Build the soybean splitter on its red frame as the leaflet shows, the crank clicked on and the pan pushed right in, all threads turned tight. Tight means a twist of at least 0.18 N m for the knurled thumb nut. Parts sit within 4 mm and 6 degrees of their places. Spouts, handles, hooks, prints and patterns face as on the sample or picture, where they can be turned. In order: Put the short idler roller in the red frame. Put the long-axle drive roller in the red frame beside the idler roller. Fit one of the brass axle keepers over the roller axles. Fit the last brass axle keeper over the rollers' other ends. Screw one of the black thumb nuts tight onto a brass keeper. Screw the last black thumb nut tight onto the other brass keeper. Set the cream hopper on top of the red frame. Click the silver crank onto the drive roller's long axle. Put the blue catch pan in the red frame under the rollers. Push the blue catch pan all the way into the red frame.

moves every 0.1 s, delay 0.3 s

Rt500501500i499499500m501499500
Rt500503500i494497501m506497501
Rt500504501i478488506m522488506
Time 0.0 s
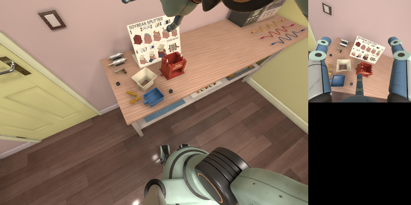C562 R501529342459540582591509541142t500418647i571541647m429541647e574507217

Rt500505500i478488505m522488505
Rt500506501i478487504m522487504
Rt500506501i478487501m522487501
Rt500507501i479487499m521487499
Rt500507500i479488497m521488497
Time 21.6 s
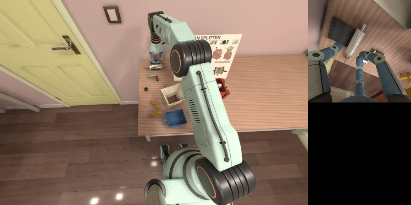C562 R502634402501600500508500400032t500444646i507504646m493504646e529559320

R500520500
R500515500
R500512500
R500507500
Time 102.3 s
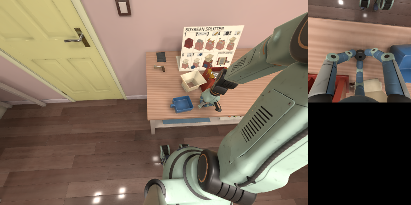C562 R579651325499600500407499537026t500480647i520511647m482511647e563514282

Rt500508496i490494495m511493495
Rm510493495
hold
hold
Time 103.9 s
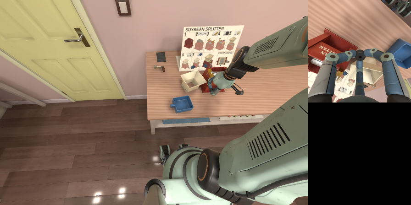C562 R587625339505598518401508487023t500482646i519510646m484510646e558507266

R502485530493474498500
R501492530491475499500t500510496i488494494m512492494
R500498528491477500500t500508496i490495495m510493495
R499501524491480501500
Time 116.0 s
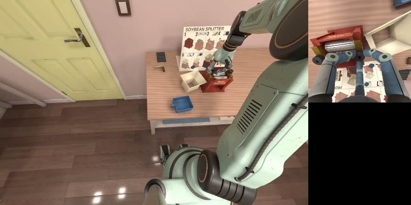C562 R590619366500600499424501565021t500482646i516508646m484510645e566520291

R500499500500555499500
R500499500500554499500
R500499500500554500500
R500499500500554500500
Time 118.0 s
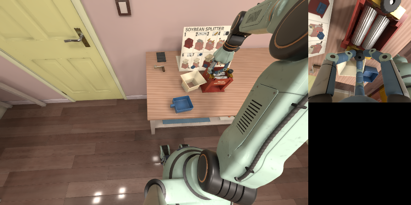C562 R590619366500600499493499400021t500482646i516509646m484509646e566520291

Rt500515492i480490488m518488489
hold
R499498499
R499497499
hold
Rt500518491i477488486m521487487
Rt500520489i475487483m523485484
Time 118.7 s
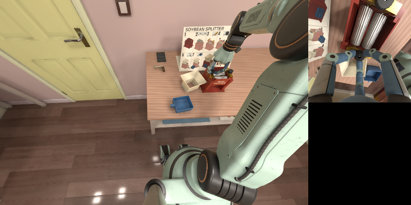C563 R590619366500600499489499401022t500481646i516509646m483509646e565520291

Rt500522488i472486481m526484482
Rt500512495i485492492m514491493
R499497500500499500500t500499500i500500501m500500501
R499498500500495500500t500498500i502501500m498501500
R500499500500491500500t500496500i503502500m497502500
R500499500500480500500t500496500i503502499m497502499
R500500499500462501500
R500500499500450501500t500499500i502501500m498501500
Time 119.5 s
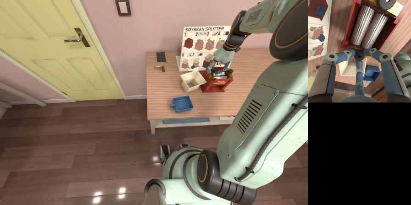C562 R590618366500600499495499400026t500479646i519510647m482510647e565520291

R500500500500446500500t500499500i502501500m498501500
R500500500500446500500
R500501500500446501500t500499500i501501500
R500500500500446501500
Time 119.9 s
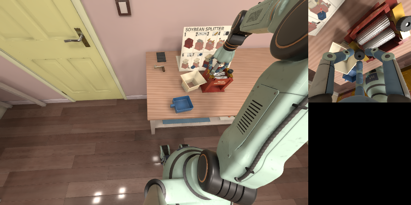C562 R590618366500600499552499414032t500475646i521512647m479512646e566520291

R500500500500446500500
R500500500500446500500
R500500500500446501500
R500500500500447501500
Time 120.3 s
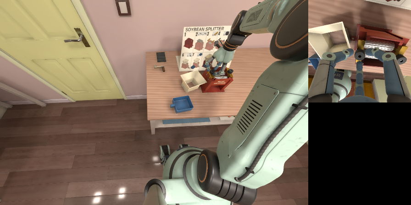C562 R590618366500600499598500480035t500475646i522513647m478512646e565520291

R500500500500446501500
R500500500500446500500
R500500500500446500500
R500500500500446500500
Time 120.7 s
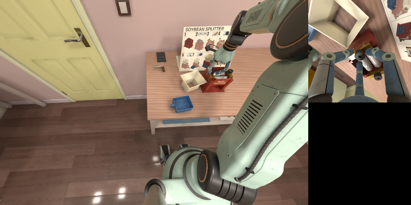C562 R590618366500600499582501558035t500475646i522513647m478512646e565520291

R500500500500445501500
R500500500499447501500
R500500500500446500500
R500500500500446500500
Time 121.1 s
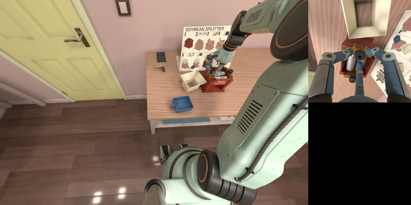C562 R590618366500600499513501599035t500475646i522513647m478512646e565520291

R500500500500446500500
R500500500500446501500
R500500500500447501500
R500500500500445500500
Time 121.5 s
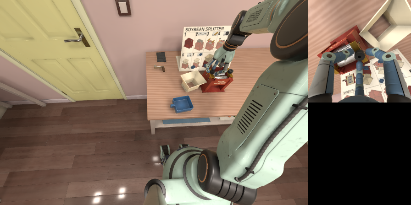C562 R590618366500600499436501577035t500475646i522513647m478512646e566520291

R500500500500446500500
R500500500500446500500
R500500500500445500500
R500500500500445501500
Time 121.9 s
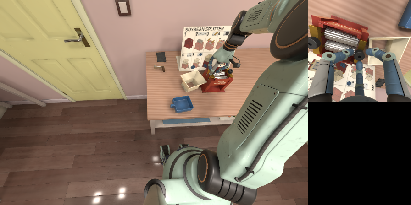C562 R590618366500600499400500506035t500475646i522513647m478512646e566520291

R500500500500447501500
R500500500500459500500
R500500500500480500500
hold
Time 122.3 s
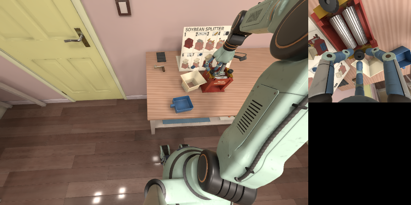C562 R590618366499600499428499431035t500475646i522513647m478512646e566520291

hold
R500500500500500500500
hold
Rt500505500i496498500m503498500
R500500500500502500500
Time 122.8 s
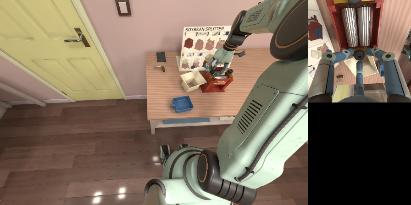C562 R590618366500600499450499414035t500475646i522513647m478512646e566520291

R500501500500504500500i496498500m503498500
R501501500500505500500t500505500i496497500m504498500
R500501500500517500500t500499500i496497500
R500501500500537499500t500499500i498499500m504498500
R500501500500550499500t500509496i489494494m509495495
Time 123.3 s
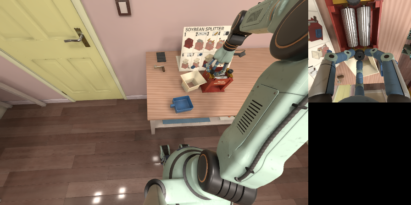C562 R590618366500600499447499415028t500479647i519511647m480511646e566520291

R500500500500554500500t500518492i479489487m519489488
R500500500500554500500t500524488i471485480m527484481
R500500500500554499500i472485481
R500499500500554499500
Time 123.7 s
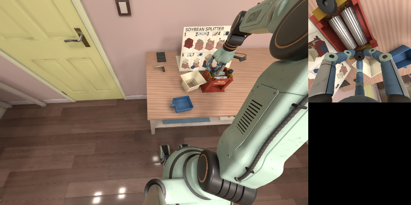C562 R590619366500600499414499449024t500479646i517509647m483510646e566520291

R500499500500554500500
R500499500500554500500
R500499500500555499500
R500499500500554499500
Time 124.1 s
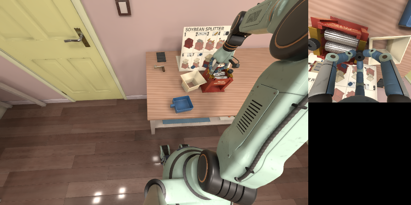C562 R590619366500600499404500529021t500482646i516508646m484510645e566520291

R501499500500554500500
R501499500500555500500
R501499500500555499500
R501499500500554499500
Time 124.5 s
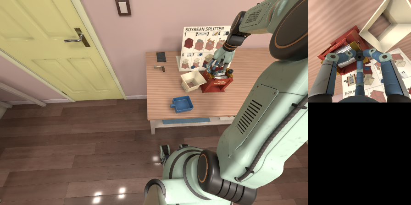C562 R590619366500600499456501590021t500482646i516508646m484511645e566520291

R501499500500554499500
R501499500500554499500
R501499500500554500500t500522488i472487481
R501499499501555500500
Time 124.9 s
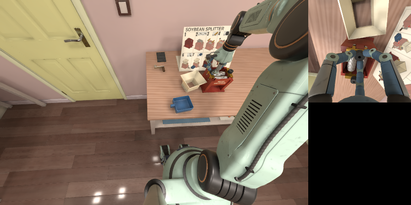C562 R590619366500600498538501593021t500482646i516508646m484511645e566520291

R501499499500554499500
R500499499500555499500
R500499499500555499500
R501499499500554499500
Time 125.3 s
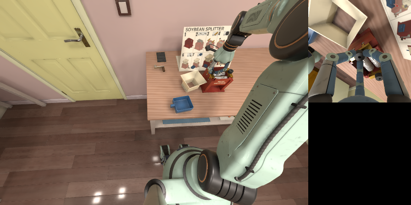C562 R590619366499600499593501536021t500482646i516508646m484510645e566520291

R500499499500554499500
R500499499500555500500
R500499499500554500500
R500499499500555499500
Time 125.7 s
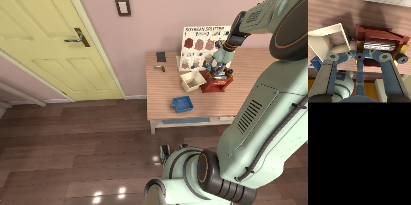C563 R590619366500600499590500455021t500482646i516509646m484510645e566520291

R500499499500555499500
R500499499500542500500
R500499500500520500500
hold
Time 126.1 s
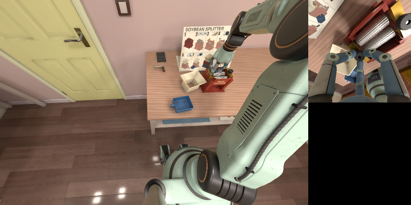C563 R590619366500600499528499404021t500482646i516509646m484510645e566520291

hold
hold
hold
hold
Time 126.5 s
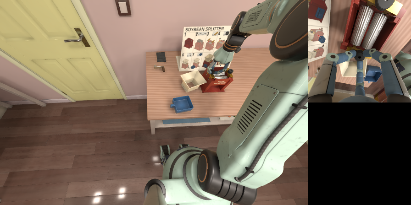C562 R590619366500600499489499401021t500482646i516509646m484510645e566520291

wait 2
Rt500511495i485493493m514491493
R500500499499498500500t500499500i499500500m501500500
R500500499499494500500t500498500i502501500m498501500
R500500500500487500500t500496500i503502500m497502500
R500500500500470501500i503502499m497502499
R499500500500455501500t500497500
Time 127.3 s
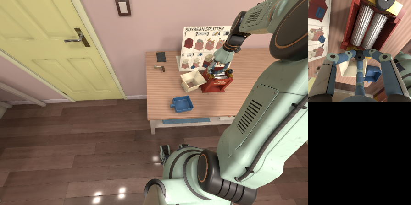C562 R590619366500600499491499400023t500481646i516509646m483511646e566520291

R500500500500449500500i503501500m499501500
R500500500500446500500t500498500i502501501m499500501
R500500500500445501500i502501501m498500501
R500500500500446501500
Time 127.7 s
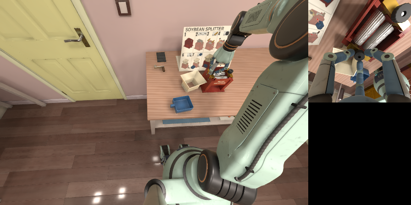C562 R590619366500600499533499405030t500477646i519511646m480512645e566520292

R500500500500446501500t500499500i501501500
R500500500500446501500
R500500500500447500500
R500500500500446500500
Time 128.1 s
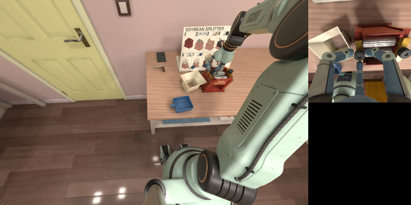C562 R590619366500600499592500460034t500475646i522512647m478513646e566520291

R500500500500446501500
R500500500500445501500
R500500500500446500500
R500500500500446500500
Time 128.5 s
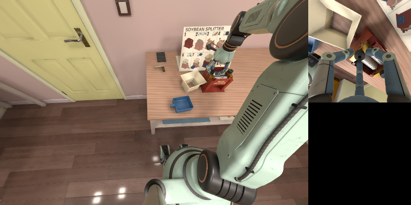C562 R590619366500600499592500539035t500474646i522513646m478513646e566520291

R500500500500447501500
R500500500500446501500
R500500500500447500500
R500500500500447500500
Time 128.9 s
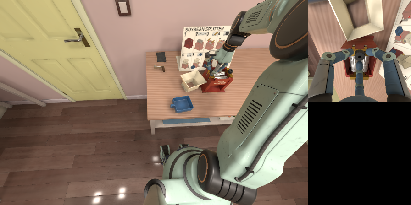C562 R590619366500600499533501594035t500474646i522513646m478513646e566520291

R500500500500446500500
R500500500500446500500
R500500500499445500500
R500500500499446500500
